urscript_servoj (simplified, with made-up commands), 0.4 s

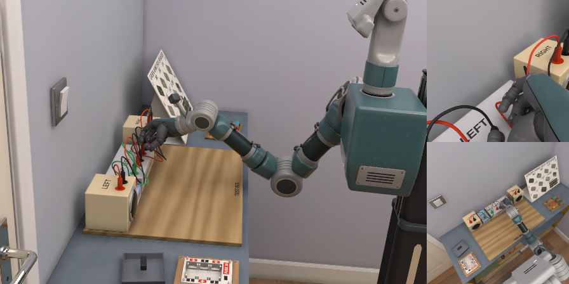R joints 26 14 -6 105 -3 -75 78, 668 -210 107, 61 37 -70, 55 -83 4, 14, tips 17 26 106, 17 67 108, 6 43 74, -10 40 63, -22 39 59. Torso joints 651. Base. Camera 296 1306 776, 10 -92 -38, -99 -13 6
servoj([0.4562, 0.2467, -0.0999, 1.8334, -0.0447, -1.3086, 1.3580])
rq_move(218)
set_thumb([0.017, 0.026, 0.106])
set_index([0.017, 0.067, 0.108])
set_middle([0.006, 0.043, 0.074])
set_ring([-0.010, 0.040, 0.063])
set_little([-0.022, 0.039, 0.059])
set_torso([0.651])
set_base([0.000, 0.000, 0.0000])

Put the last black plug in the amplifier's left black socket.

servoj([0.3697, 0.3354, 0.0143, 2.0920, 0.0766, -1.4807, 1.3089])
rq_move(221)
set_thumb([0.017, 0.027, 0.106])
set_middle([0.006, 0.044, 0.074])
set_ring([-0.010, 0.040, 0.066])
set_little([-0.022, 0.039, 0.060])
